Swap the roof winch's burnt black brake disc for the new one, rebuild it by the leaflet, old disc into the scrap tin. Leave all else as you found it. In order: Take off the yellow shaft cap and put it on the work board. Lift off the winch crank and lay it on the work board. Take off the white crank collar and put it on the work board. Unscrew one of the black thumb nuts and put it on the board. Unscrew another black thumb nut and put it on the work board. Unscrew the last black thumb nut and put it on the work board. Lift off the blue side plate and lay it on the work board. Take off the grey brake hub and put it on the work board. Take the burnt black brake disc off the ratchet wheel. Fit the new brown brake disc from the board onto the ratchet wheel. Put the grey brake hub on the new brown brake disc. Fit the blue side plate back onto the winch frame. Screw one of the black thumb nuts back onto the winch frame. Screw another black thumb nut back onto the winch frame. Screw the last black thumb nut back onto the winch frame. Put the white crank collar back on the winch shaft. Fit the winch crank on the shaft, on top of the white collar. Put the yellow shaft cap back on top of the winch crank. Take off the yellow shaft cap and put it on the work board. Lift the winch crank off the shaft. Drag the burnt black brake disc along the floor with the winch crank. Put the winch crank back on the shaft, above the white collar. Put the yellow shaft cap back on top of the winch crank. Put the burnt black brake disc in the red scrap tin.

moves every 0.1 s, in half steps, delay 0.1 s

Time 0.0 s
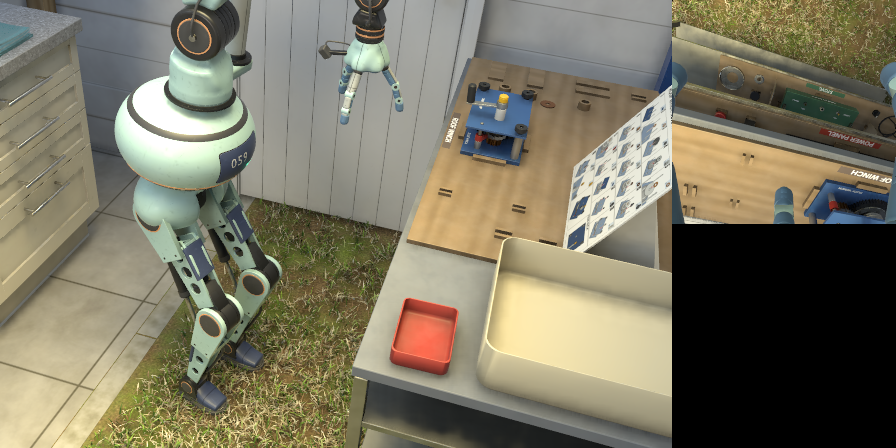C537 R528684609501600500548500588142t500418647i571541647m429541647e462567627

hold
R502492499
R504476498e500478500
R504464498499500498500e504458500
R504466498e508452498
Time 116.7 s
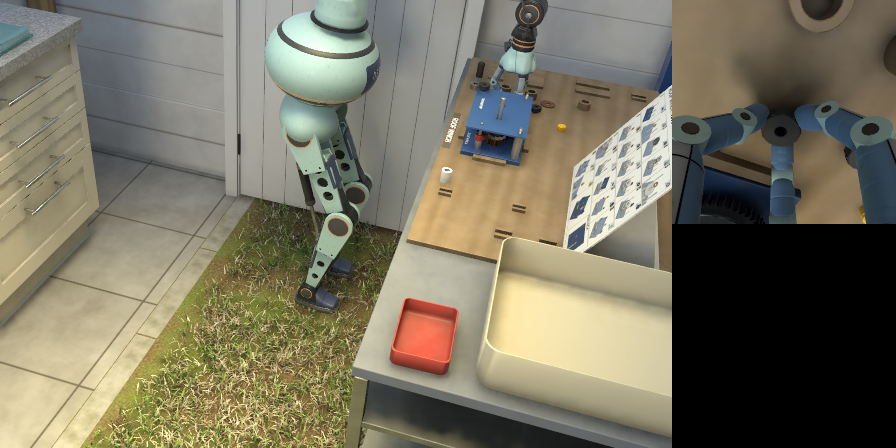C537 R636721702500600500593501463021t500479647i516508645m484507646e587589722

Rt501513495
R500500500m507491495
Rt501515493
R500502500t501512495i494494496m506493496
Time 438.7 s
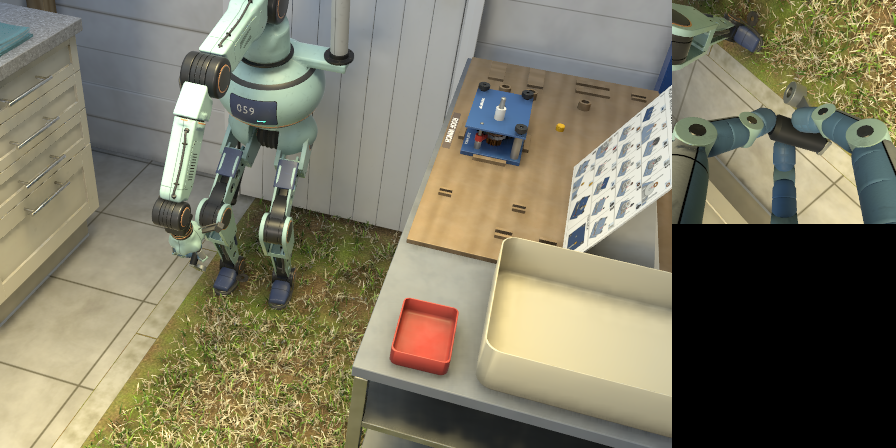C537 R428822641513586548476550417016t500485645i513508646m485509646e435698661

R500536500e500538500
R501532498e498532499
R500534497e500532497
R498540499e500540497
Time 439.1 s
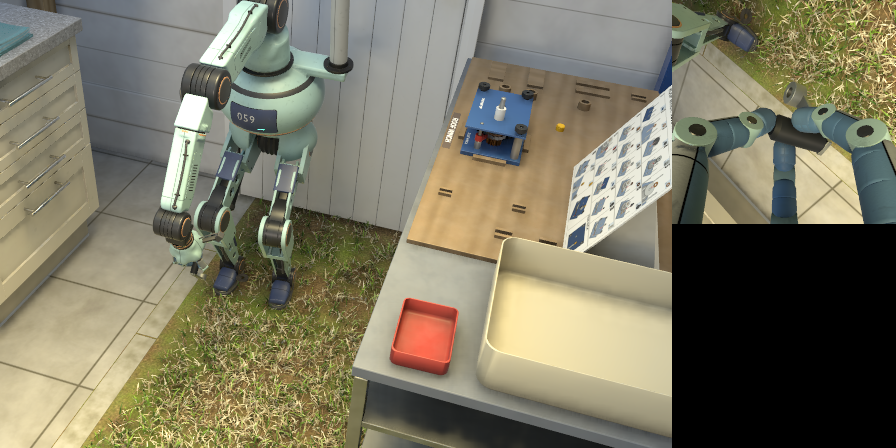C537 R428830641513586548476550417016t500485645i513508646m485509646e435706661

R500540500e498536496
R500542500e498540496
R500540500e499536494
R500538500e498534493
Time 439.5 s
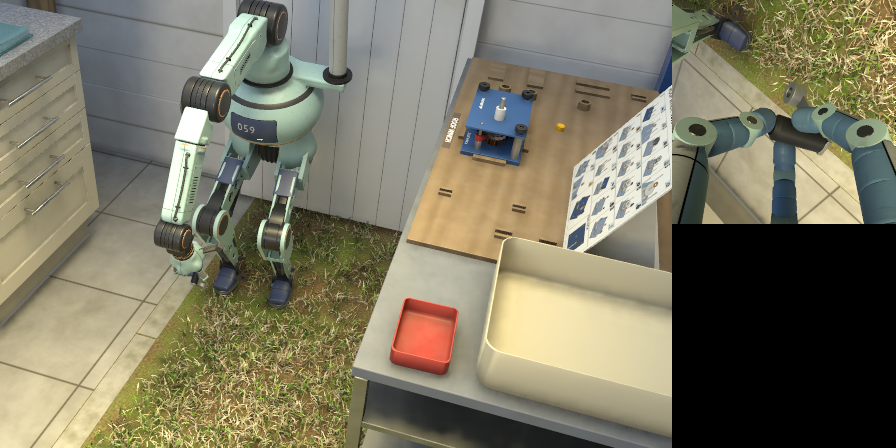C537 R428839641513586548476550417016t500485645i513508646m485509646e435715660

R500536500e496532492
R500538497e496532492
R500538500e496532489
R500538500e496532489
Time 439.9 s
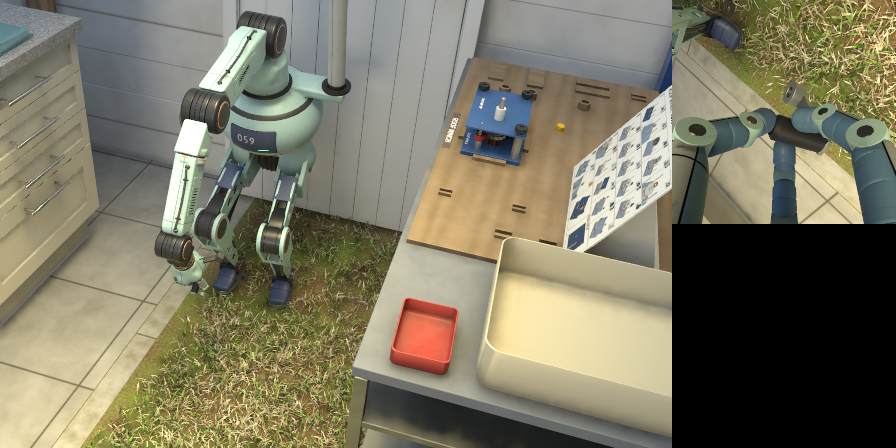C537 R428848641513586548476550417016t500485645i513508646m485509646e434722659

R500538497e497532490
R500538500e496530489
R498536499e496528489
R500538500e496530489
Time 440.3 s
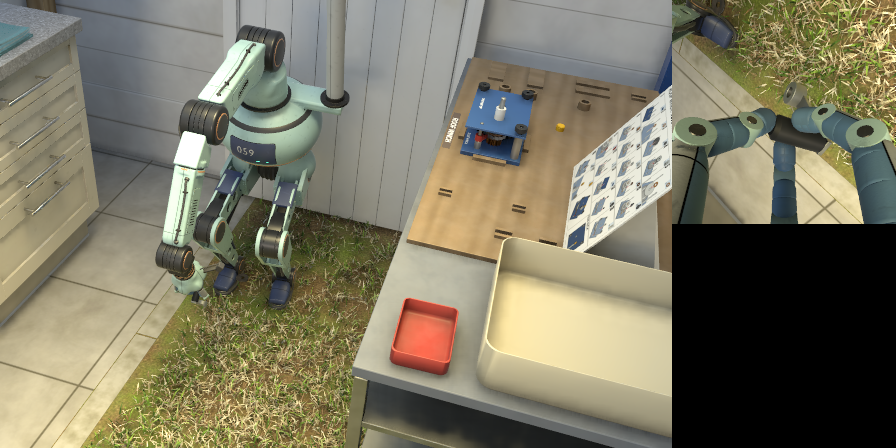C537 R427856640513587548476550417016t500485645i513508646m485509646e434729656

R500534500e496526489
R500524500e497518490
R500516500e497514495
R500510500
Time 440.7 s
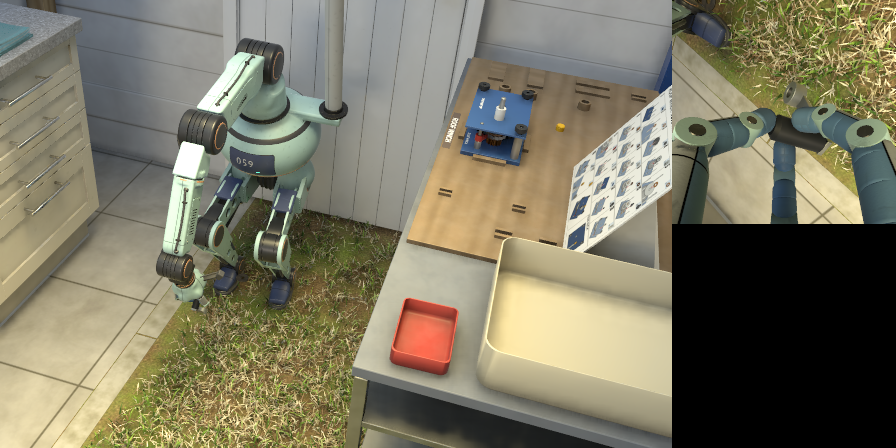C537 R427863640513587548476550417016t500485645i513508646m485509646e433734654

hold
R500502500
hold
hold
R504522511504500498500
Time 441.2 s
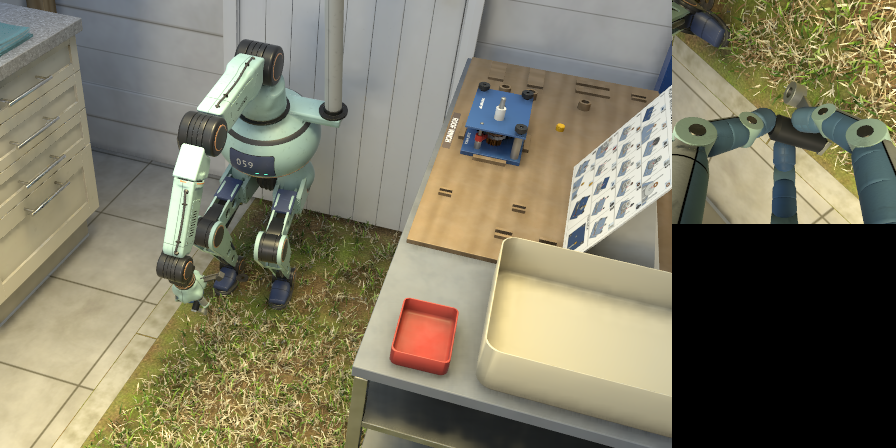C537 R427863640513586548476550417016t500485645i513508646m485509646e433735654

R506544525511500496500
R508562535517500495500
R510570539519500495500
R512574543519500495500
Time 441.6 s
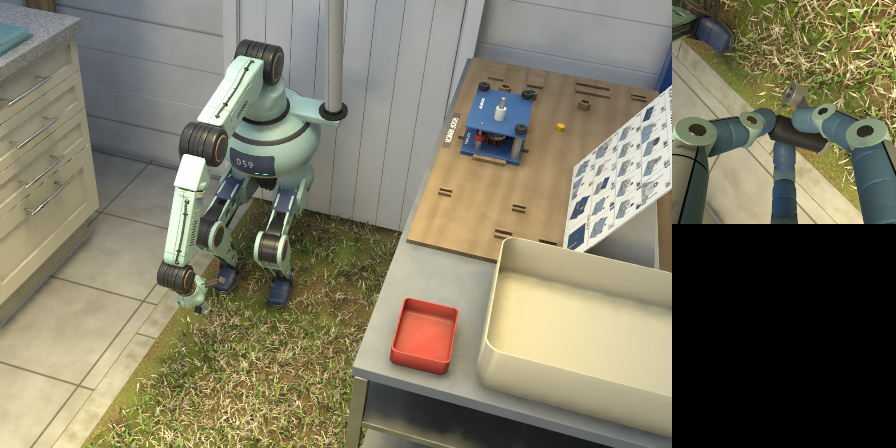C537 R429871645515582555478557421016t500485645i513508646m485509646e433747656

R511570544519500495500t500512494i471492482
R511562550518500494500
R515554555517500495500
R517542556515500497500
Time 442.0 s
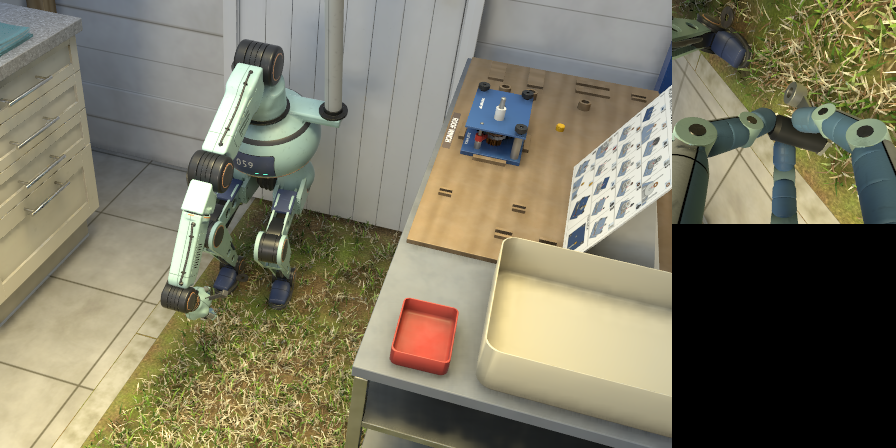C537 R431886655519573566480569430016t500485645i513508646m485509646e436773666

R517532559515500497500e514566544
R517524559517500495500e510548539
R515518558514500496500e505528522
R517516559514500496500e505518517
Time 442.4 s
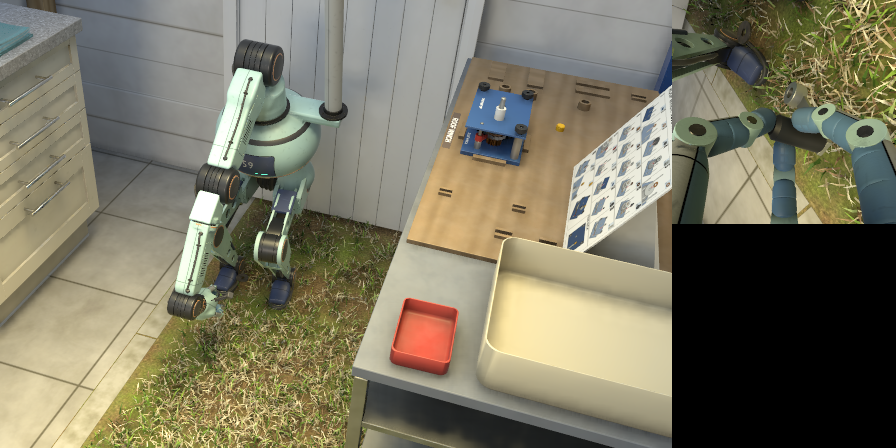C537 R435893668521564574483577439016t500485645i513508646m485509646e439787676

R517516556514500496500e505520519
R516514551512500497500e505522519
R512510543510500497500
R507506523
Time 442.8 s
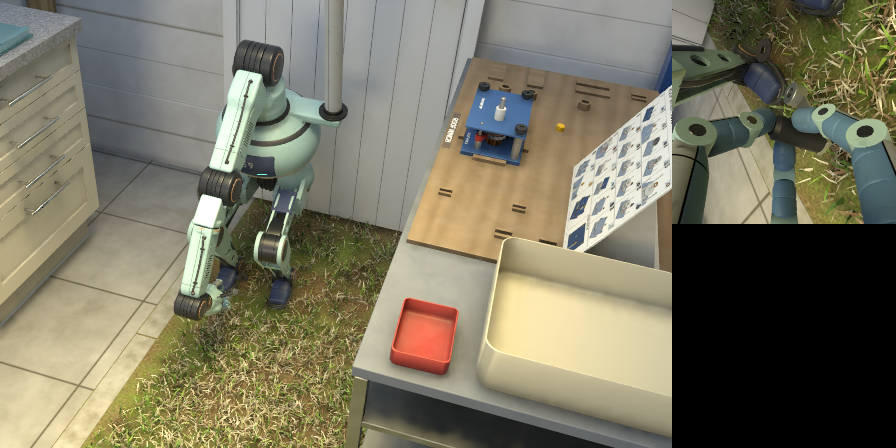C537 R438896681523555580485583447016t500485645i513508646m485509646e440792679

R502502507i472492483m529489480
hold
hold
R503496512503500500500
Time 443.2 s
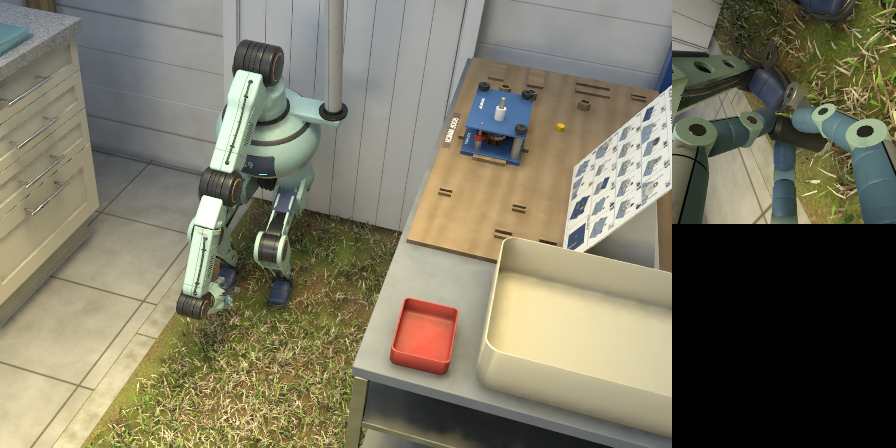C537 R439897684523554581485584449016t500485645i513508646m485509646e440792680

R506490528
R508488535503500500500
R510488533
R510488533503500500500
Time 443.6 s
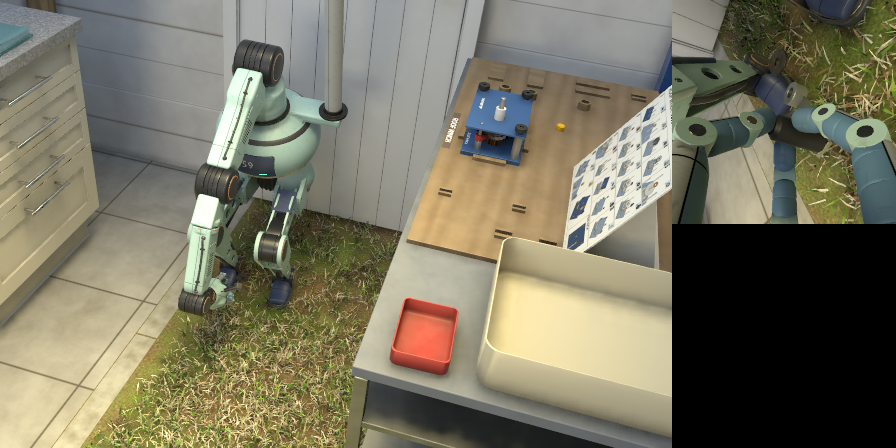C537 R440896689523552582486585450016t500485645i513508646m485509646e438785674

R508488535
R508490532503500500500
R507490526
R505494517501500498500
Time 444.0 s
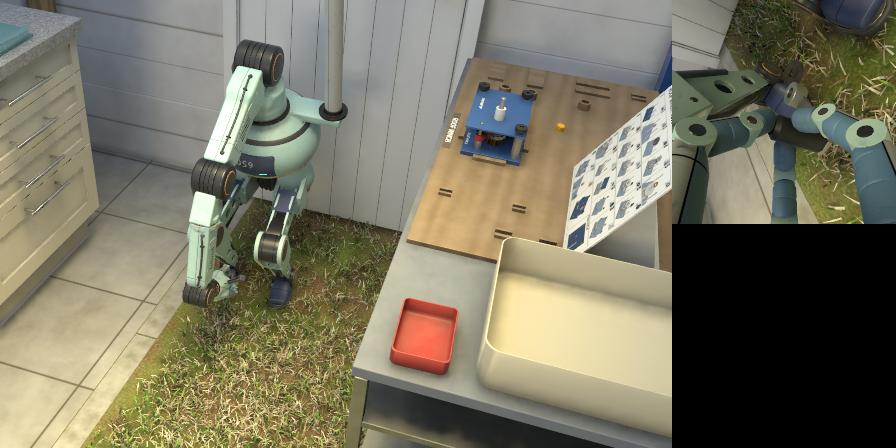C537 R442894696523551583486586451017t500485645i513508646m485509646e437779670

hold
hold
hold
R507504511503508510500
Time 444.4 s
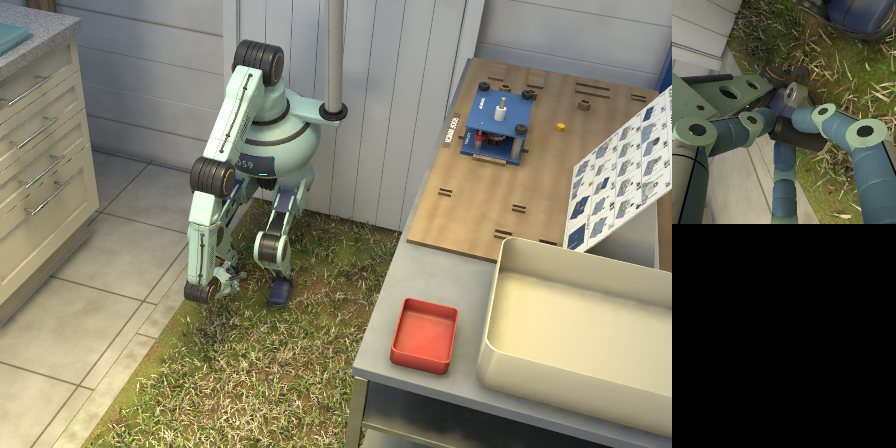C537 R443893698523550583486586451016t500485645i513508646m485509646e436778669

R515508520504516518500
R518512522504518521500
R518512522503518522500
R518510522502516520500
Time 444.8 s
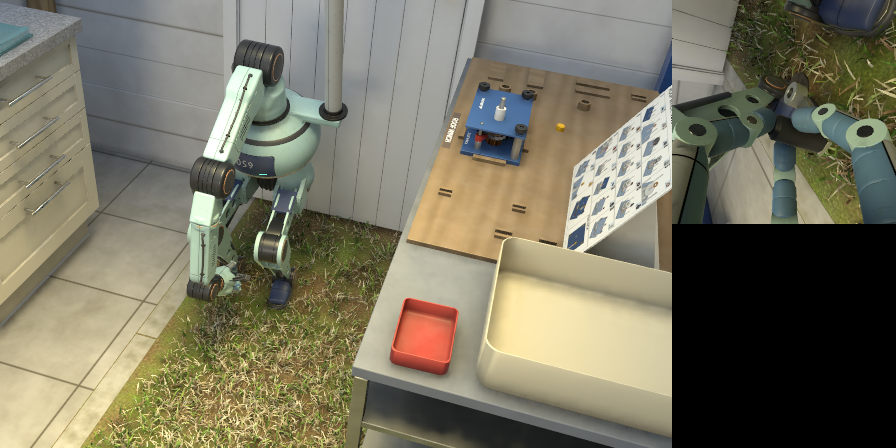C537 R446895702526552582470585456017t500485645i513508646m485509646e436778669

R515506520502512514500
R511504519502508507500
R506504518500504503500
R507504521
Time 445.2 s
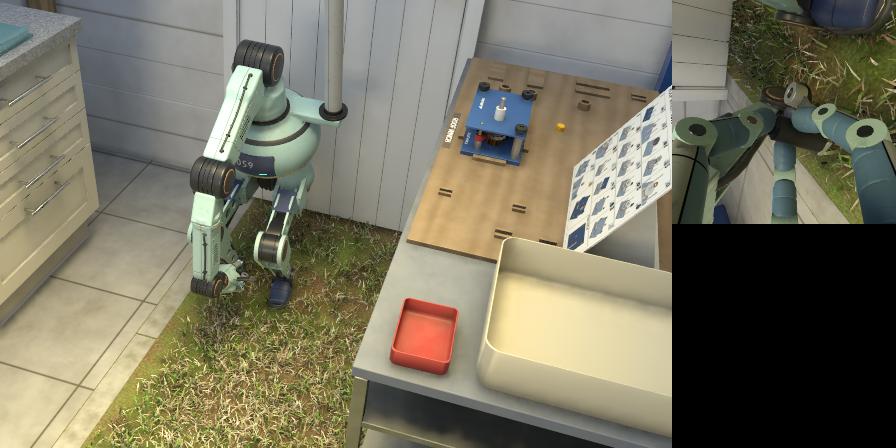C537 R449897706528553580459582460017t500485645i513508646m485509646e436777669

R506504518
R505502517
R505502517
R505502517
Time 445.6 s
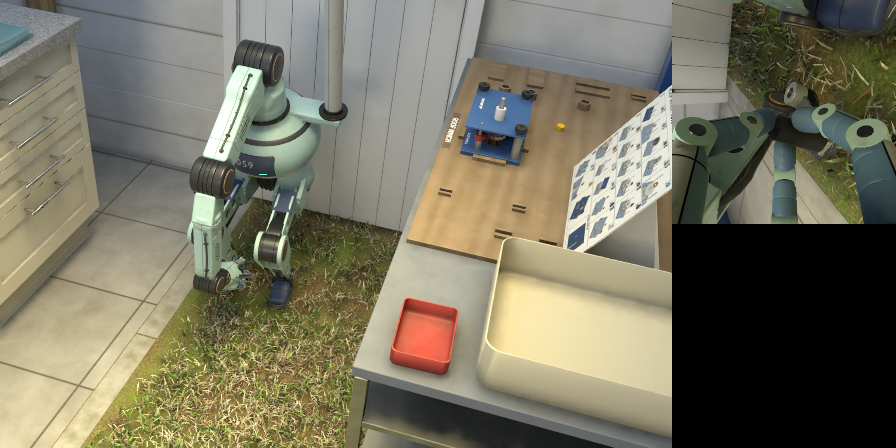C537 R450897710528553580459582460017t500485645i513508646m485509646e436778669

R505502517
R503502510
hold
hold
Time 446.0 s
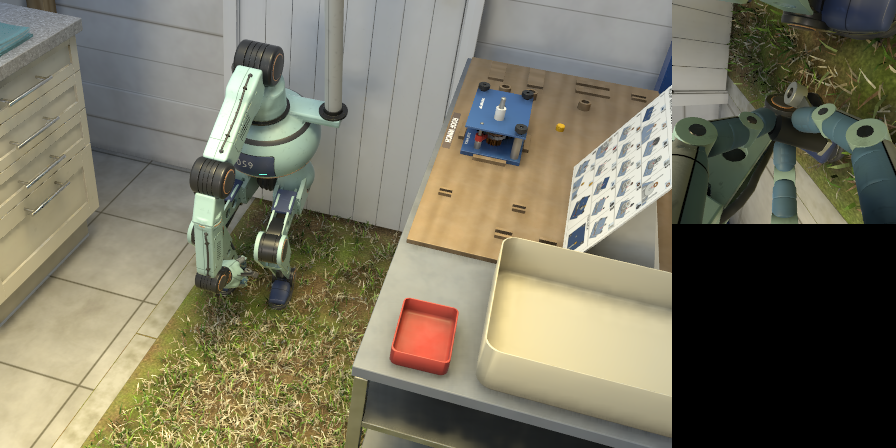C537 R451898713528553580459582460017t500485645i513508646m485509646e436778669

hold
R500502500
R500504500t500511495i471493483
R500506500
hold
R500502500
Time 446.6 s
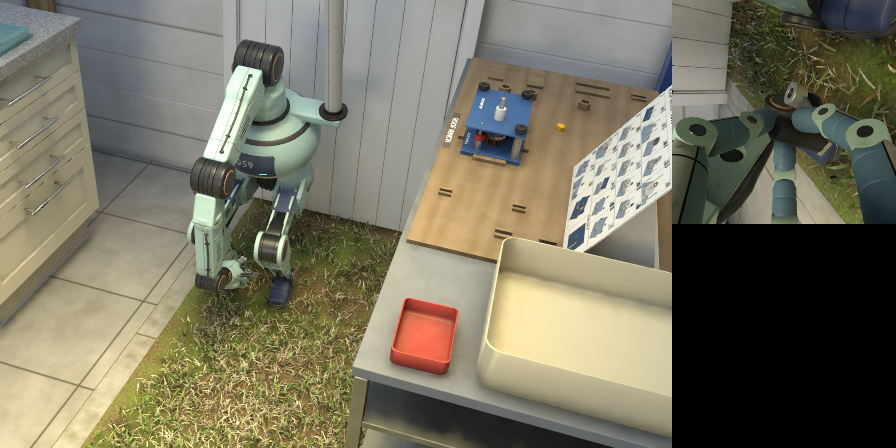C537 R451899713528553580459582460017t500485645i513508646m485509646e436779670

Ri471493482
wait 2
R500502500
R500504500
hold
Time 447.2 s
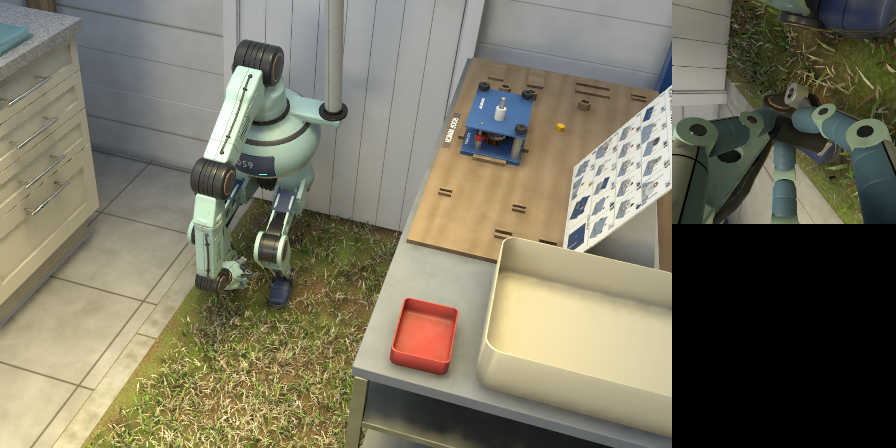C537 R451899713528553580459582460017t500485646i513508646m485509646e436779670

hold
Rm530489480
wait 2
R500502500
hold
R500502500
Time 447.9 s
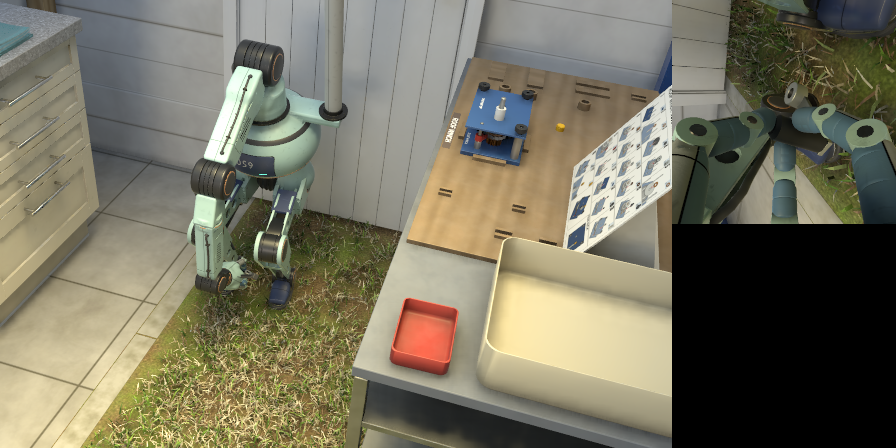C537 R451900713528553580459582460017t500485646i513508646m485510646e436780670

hold
hold
hold
R498500496
R496500492
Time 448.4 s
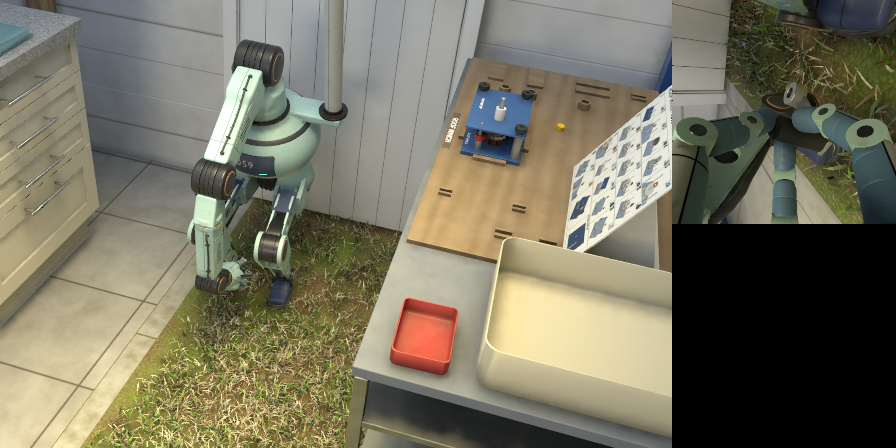C537 R451900713528553580459582460017t500485646i513508646m485510646e437780670

R493500489
R493500489
R495500491
R495500491
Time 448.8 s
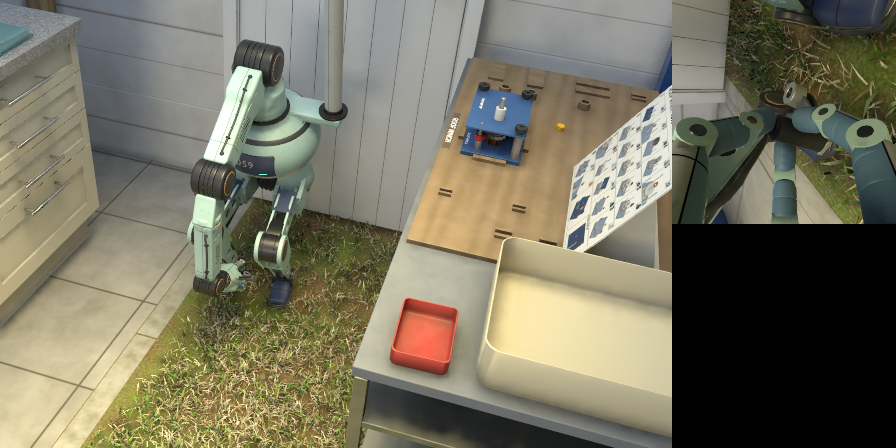C537 R450900711528553580459582460017t500485646i513508646m485510646e436780671

R493498489
R493498489
R495500491
R495500491
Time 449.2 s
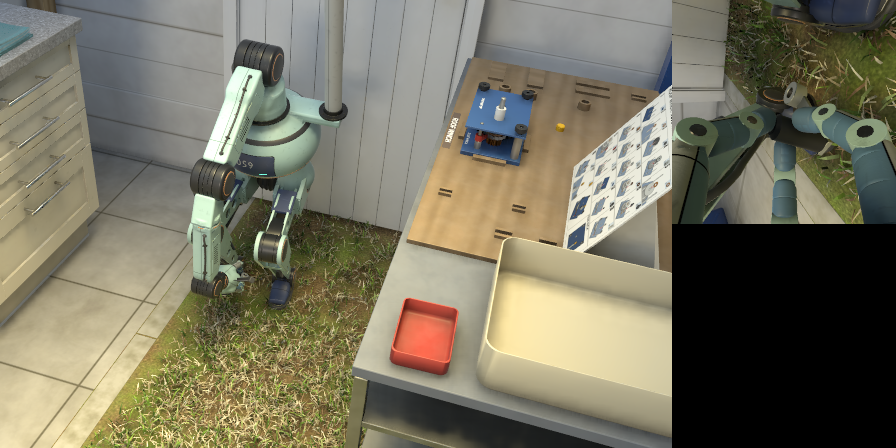C537 R449900709528553580459582460017t500485646i513508646m485510646e436781671

R495500491
R495500491
R497500495
hold
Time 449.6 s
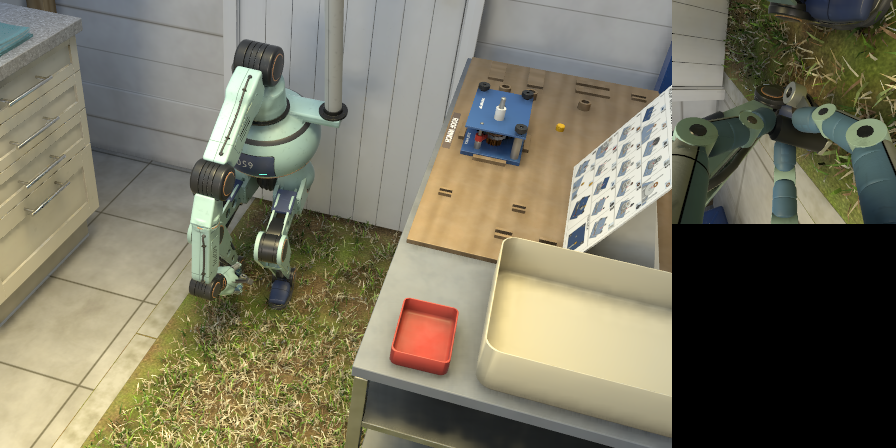C537 R447900707528553580459582460017t500485646i513508646m485510646e436781671

hold
hold
R498500506497494498500
R498498512495488493500
R499496514492486491500
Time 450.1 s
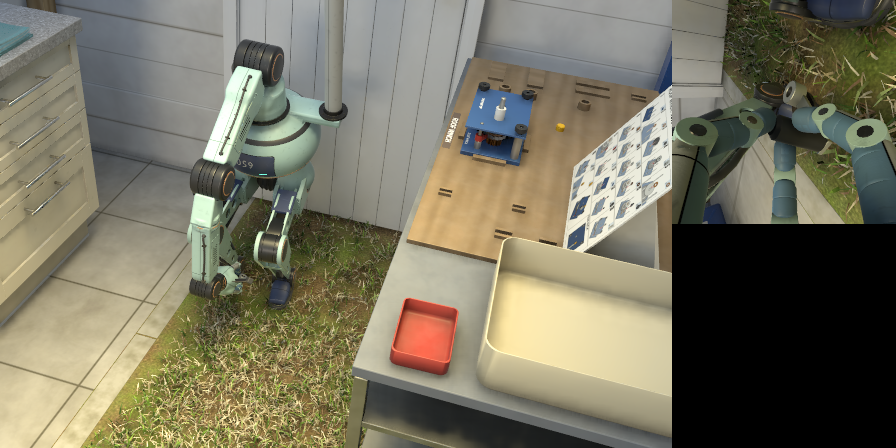C537 R447900708526554580462582458017t500485646i513508646m485510646e436781671

R497496513490486490500
R492496504491488493500
R489494491490492497500
R488494486491496498500
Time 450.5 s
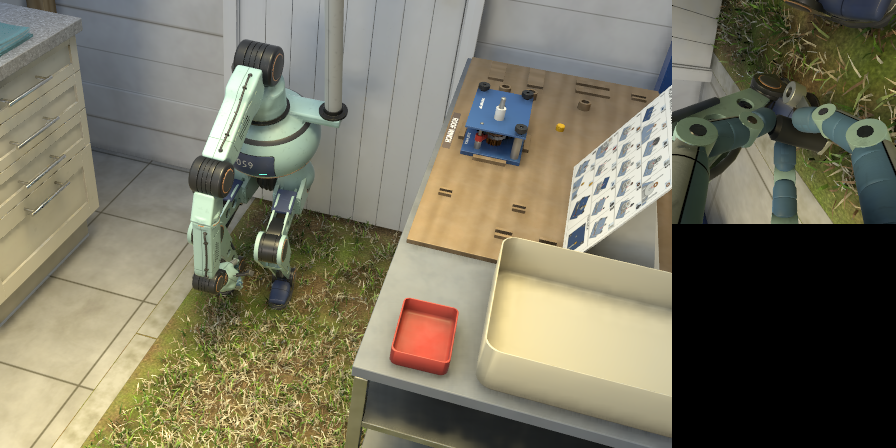C537 R446899709522558579471581449017t500485645i513508646m485510646e435777669

R487494484491496498500
R488494486490496497500
R490494484490496497500
R490494484491494495500
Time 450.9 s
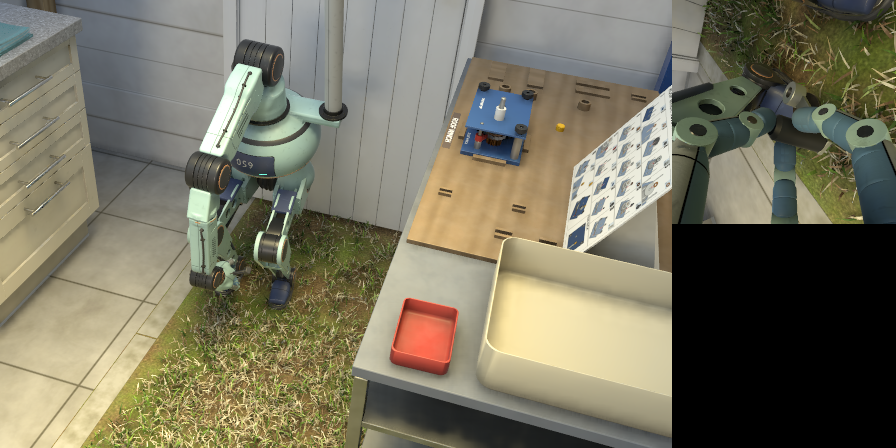C537 R443898706521563575474577442017t500485645i513508646m485510646e434772666

R490494484491494495500
R491496485490496497500
R493496487491496498500
hold
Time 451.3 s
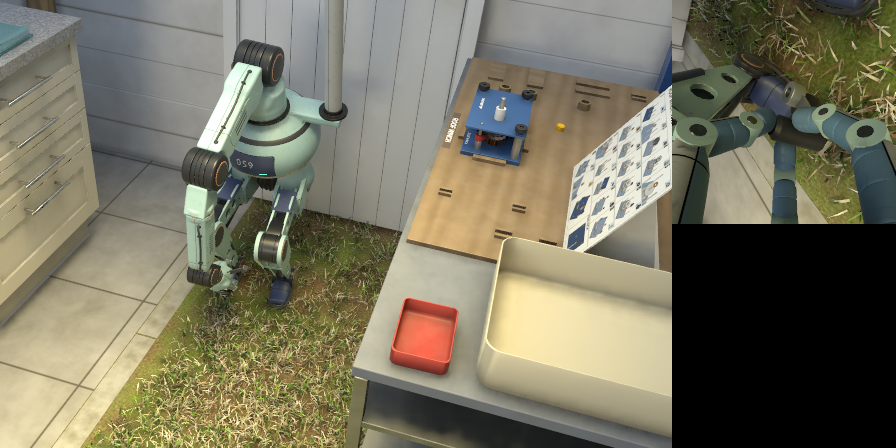C537 R441897703520568571479574436017t500485645i513508646m485510646e432769665

R498500496498498499500
hold
hold
R500500500500496500500
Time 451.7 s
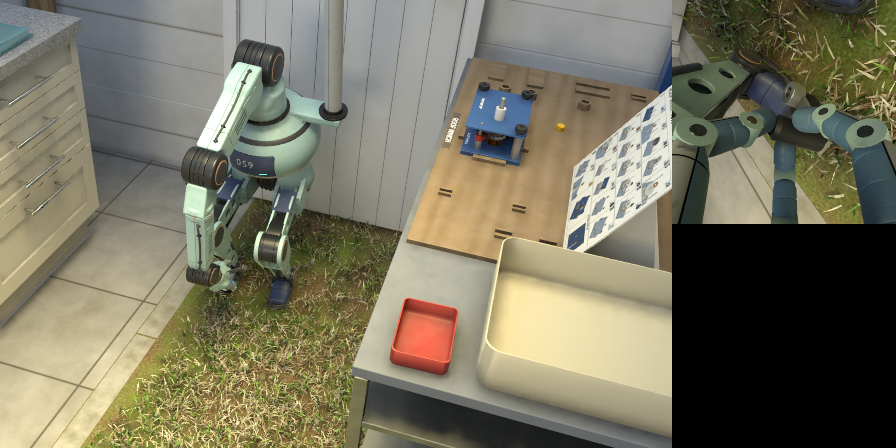C537 R441897702520568570480573435017t500485645i513508646m485510646e432768664

R498500499502492501500
R498502496502488501500
R498502493504484501500
R497500490503484500500
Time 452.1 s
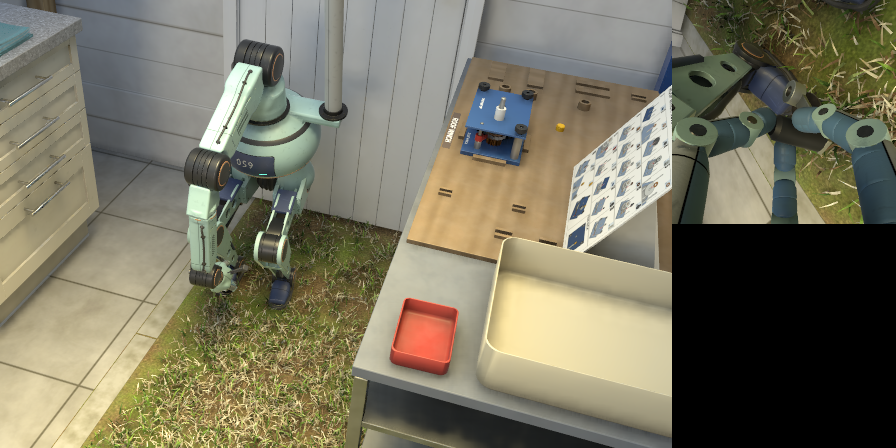C537 R440897701515567572484574435017t500485645i513508646m485510646e434768664

R496498486500488500500
R495496483497492500500
R495496478494496501500
R494496475492498501500i471494482
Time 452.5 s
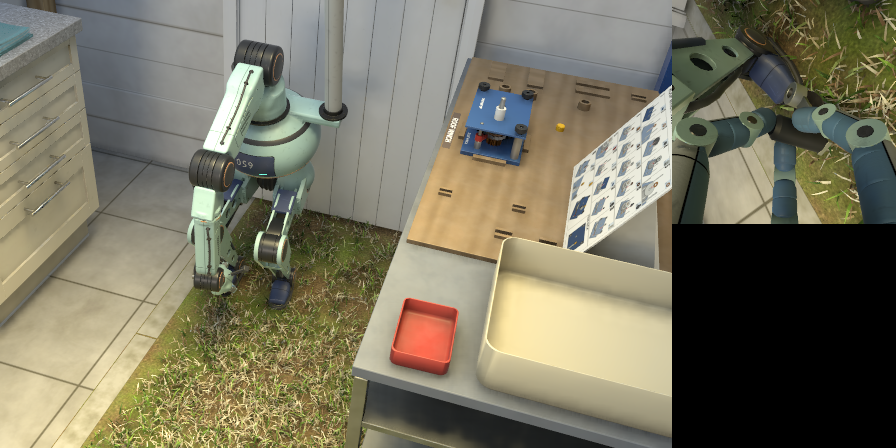C537 R439897698509568573490574433017t500485645i513508646m485510646e437768663

R496496476490500500500
R496496476491500498500
R495494473493500499500t500510495
R496496476492500501500
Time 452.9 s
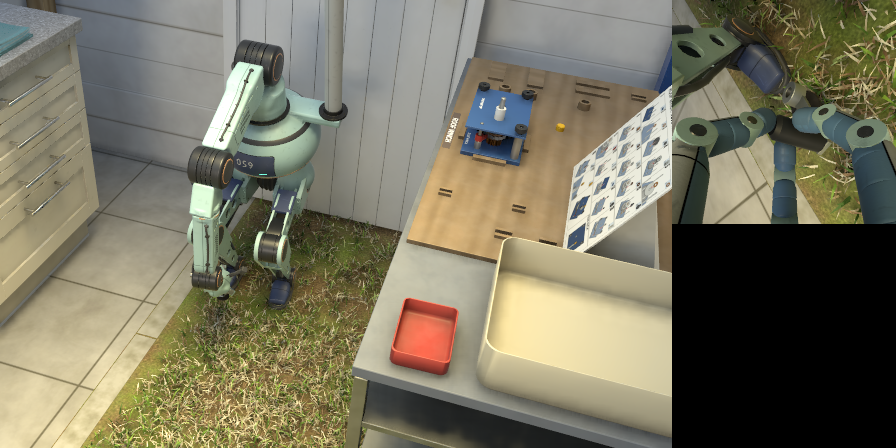C537 R438896693509572569490569429017t500485645i513508646m485510646e436765661

R497496478492500501500
R496496479493500499500
R498496480493500499500
R499498489
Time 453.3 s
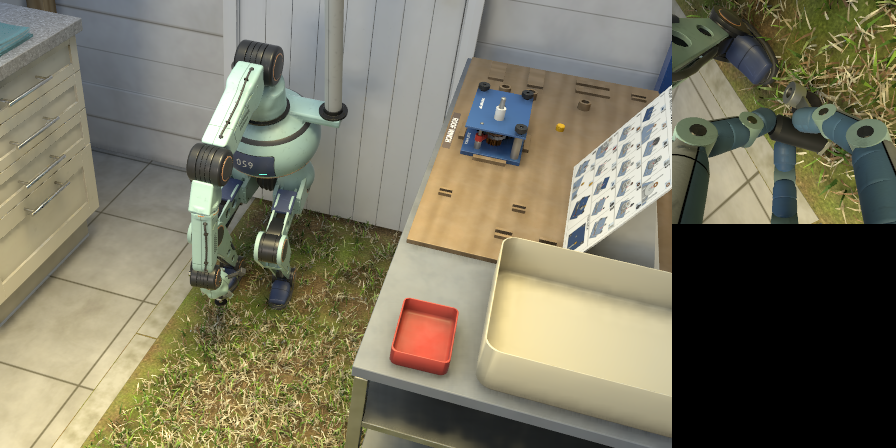C537 R437895688509576565490565425017t500485645i513508646m485510646e436762660

hold
hold
hold
R490500497500504500500
R482500494497506500500
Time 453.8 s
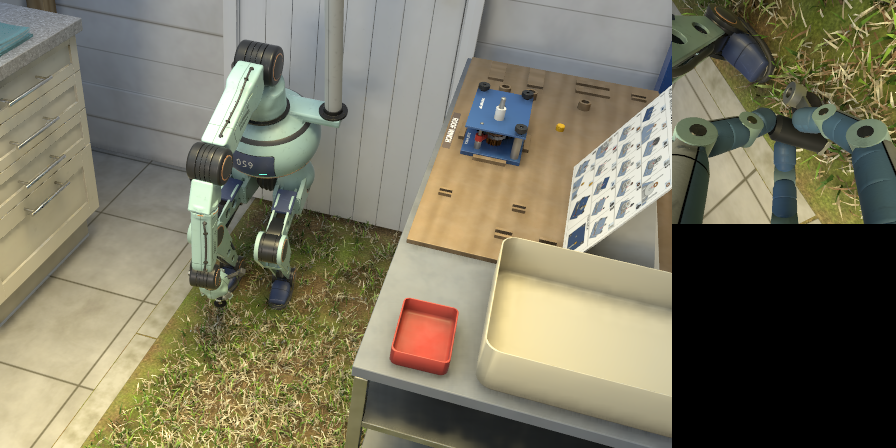C537 R437895687509577564490564424017t500485645i513508646m485510646e436761660

R484500488496504502500
R492498481494504501500
R495496478494504501500
R493496477493504502500
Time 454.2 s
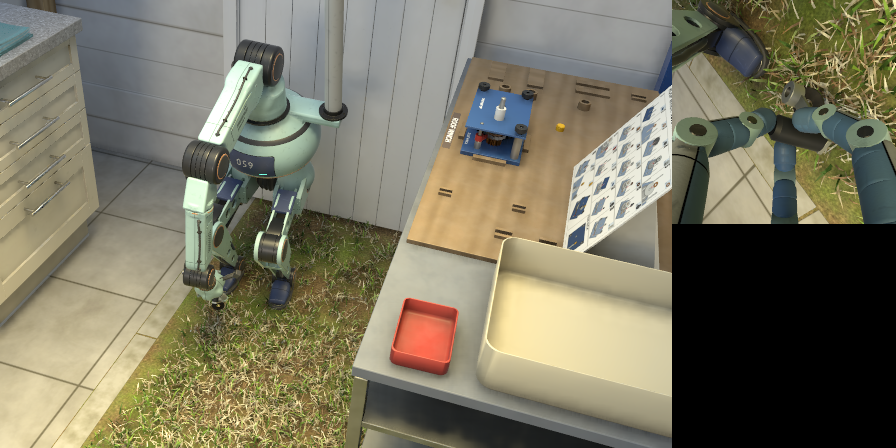C537 R435895684511578561487562423017t500485645i513508646m485510646e433760660

R493498477492504501500
R493498477492504501500
R493498479493504502500
R495498478494502501500
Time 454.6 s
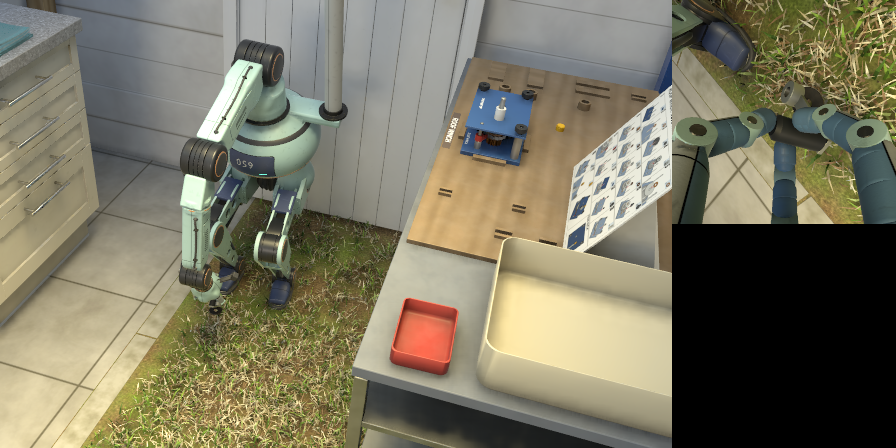C537 R433894678512582556483558420017t500485645i513508646m485510646e432758660

R495498478494502501500
R493498477493502502500
R493498477493504502500
R495498478494504501500
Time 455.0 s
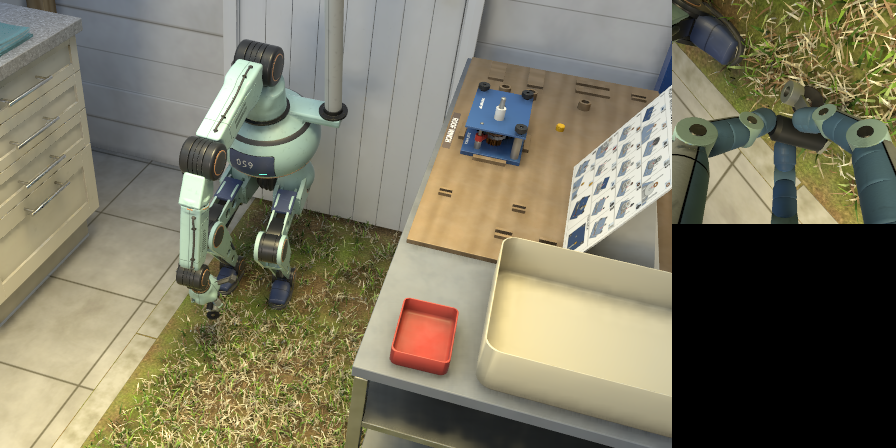C537 R432894673512584553482554418017t500485645i513508646m485510646e432757659

R495498478494502501500
R495498481
R499500489497502500500
R500500497
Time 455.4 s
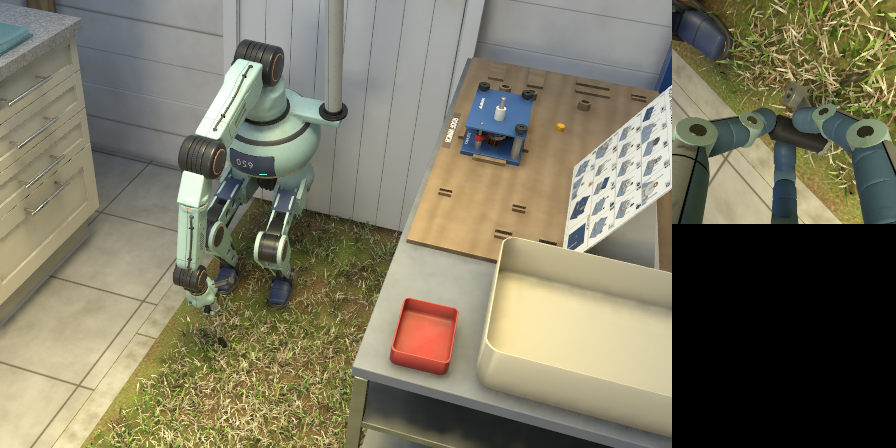C537 R431894669512586550480552417017t500485645i513508646m485510646e431756659

hold
hold
hold
hold
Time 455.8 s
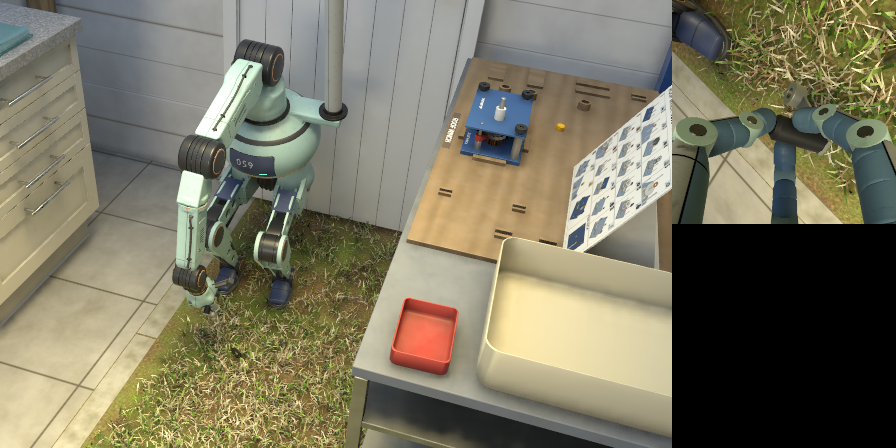C537 R431894669513586550479551417017t500485645i513508646m485510646e431756659

hold
hold
hold
hold
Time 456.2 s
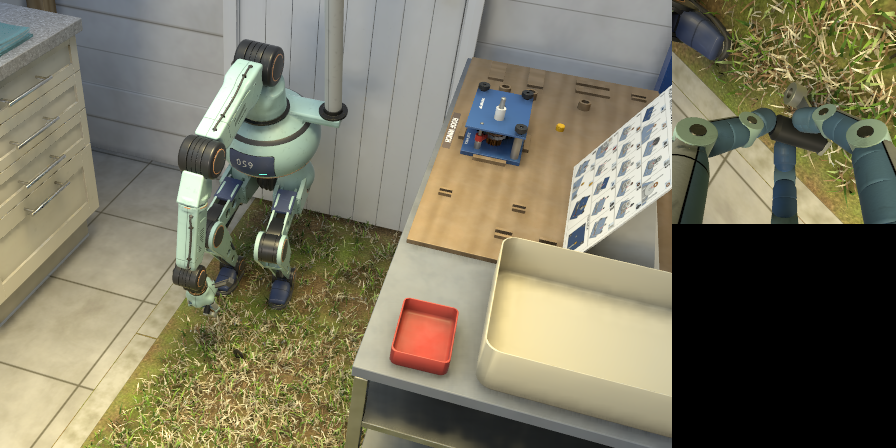C537 R431894669513586550479551417017t500485645i513508646m485510646e431756659

hold
hold
E503503
E521517
E551541
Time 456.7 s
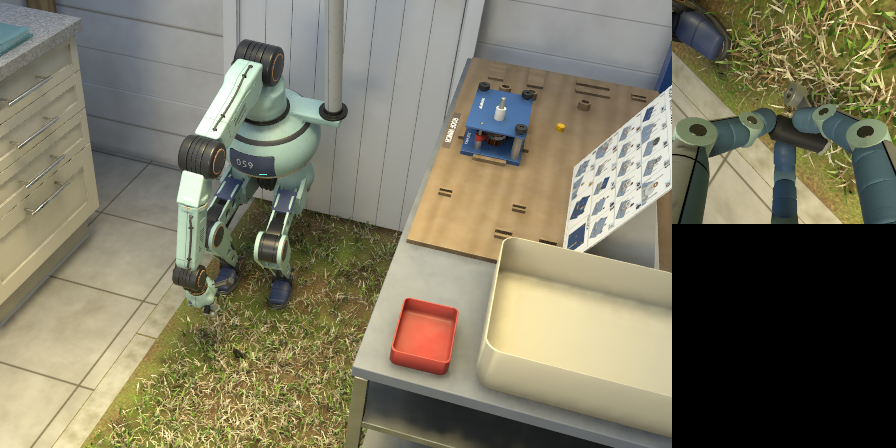C537 R431894669513586550479551417017t500485645i513508646m485510646e431756659

E581566
E599580
Rm530490480 E596578
E573558
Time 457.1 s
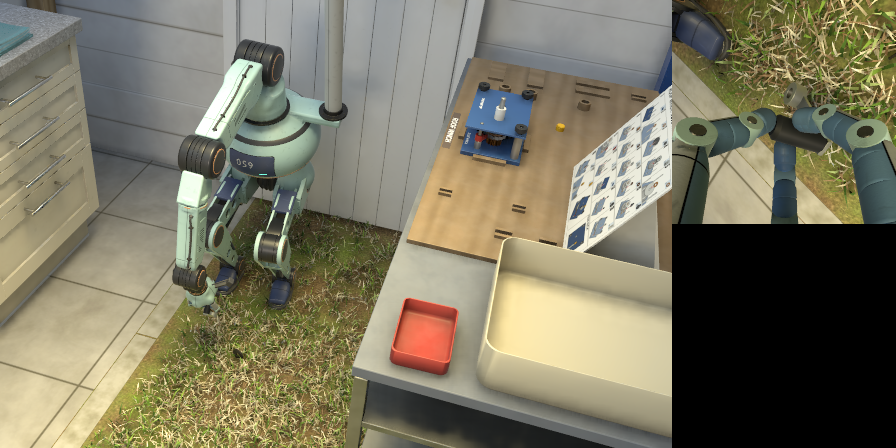C537 R431894669513586550479551417017t500485645i513508646m485510646e431756659

hold
hold
hold
hold
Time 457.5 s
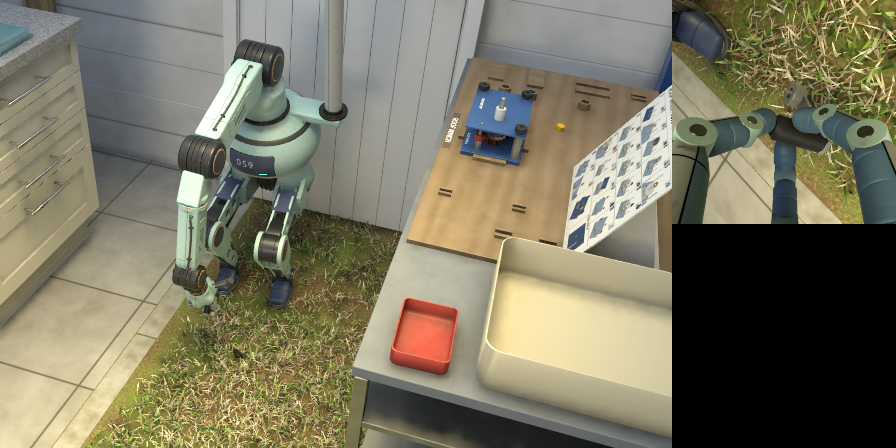C537 R431894669513586550479551417017t500485645i513508646m485510646e431756659

Rt500509496
hold
hold
R516500492496504501500
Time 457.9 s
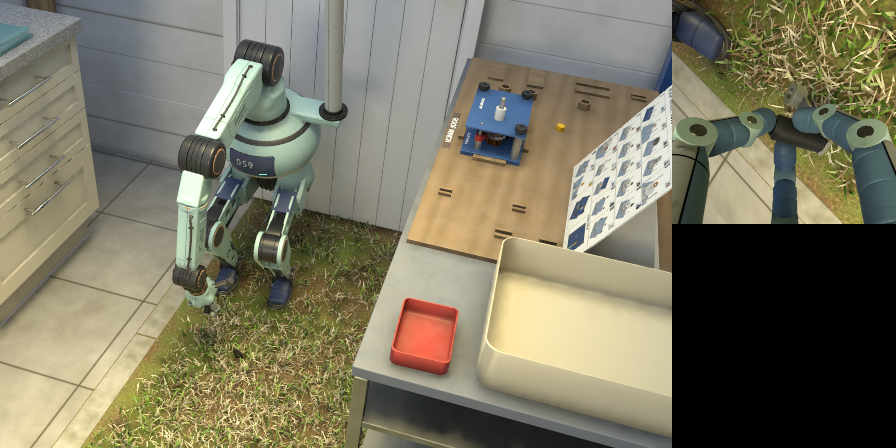C537 R431894669513586550479551417017t500485646i513508646m485510646e431756659

R535498485491508505500
R550498479486512508500
R556496472483516506500
R556496474482518505500
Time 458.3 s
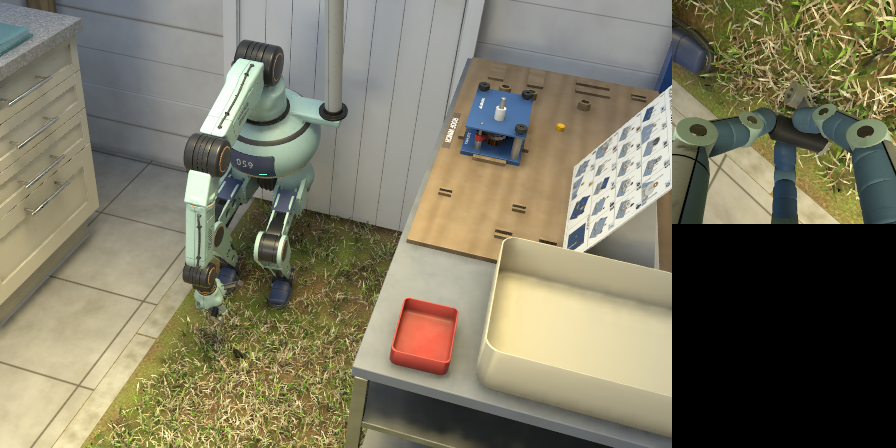C537 R439894665512590542472544415017t500485646i513508646m485510646e435753657

R558498473482518505500
R555506477485516506500
R550514481485516506500
R544522487487516505500
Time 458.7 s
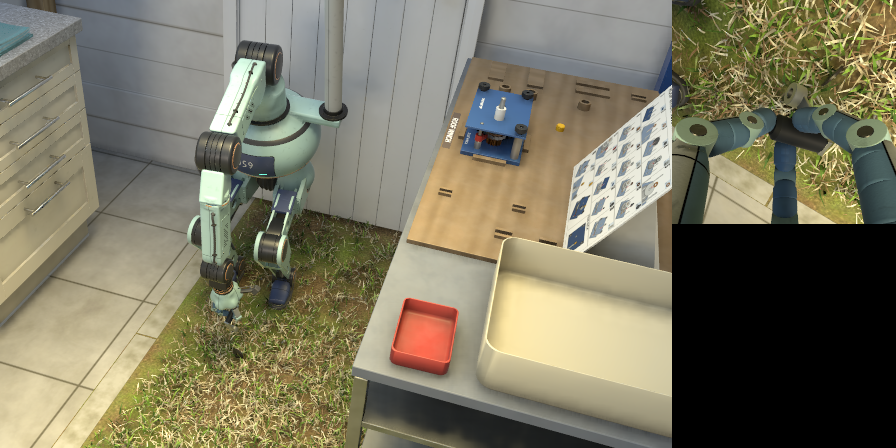C537 R450894660513594531460533414017t500485646i513508646m485510646e442749654

R538530494489514504500
R524532495493510503500
R512532498
R504530499497502499500
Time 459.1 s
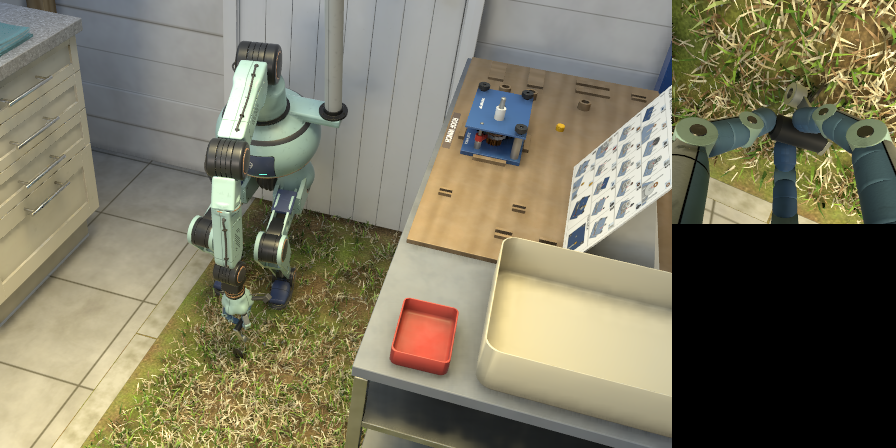C537 R458901657512597522450525417017t500485646i513508646m485510646e448753654

R500528500
R497522497498500501500
R493512492
R492504490
